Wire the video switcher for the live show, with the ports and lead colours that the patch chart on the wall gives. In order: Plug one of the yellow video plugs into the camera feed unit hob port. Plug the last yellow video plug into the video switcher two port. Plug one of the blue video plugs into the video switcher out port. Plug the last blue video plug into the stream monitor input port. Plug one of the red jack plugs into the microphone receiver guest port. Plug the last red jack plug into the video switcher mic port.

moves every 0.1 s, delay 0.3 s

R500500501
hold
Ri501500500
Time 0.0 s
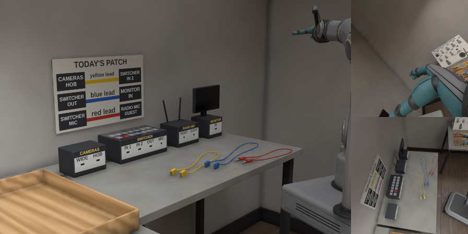C511 R616494645446510583584504554080t513490603i520589604m505590605e614502515

Rm501500500
Ri502500500m502500500
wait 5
B504500503
B513499510
B525498520
B537498529
B547498538
B555497544
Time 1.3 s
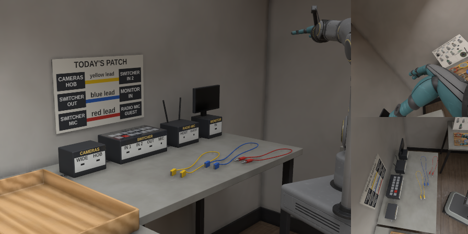C511 R613494647445510583583504555080t513490603i520589604m505590605e613502517

B561497548
B564497551
B563498551
B560498549
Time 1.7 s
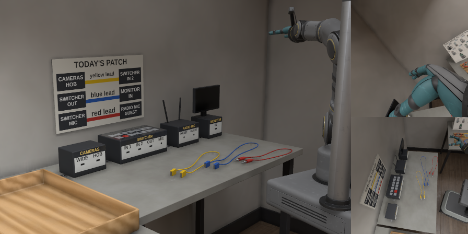C511 R593494662436510576577504564080t513490603i520589604m505590605e606502532

B556498544
B548497538
B538498530
B526498521
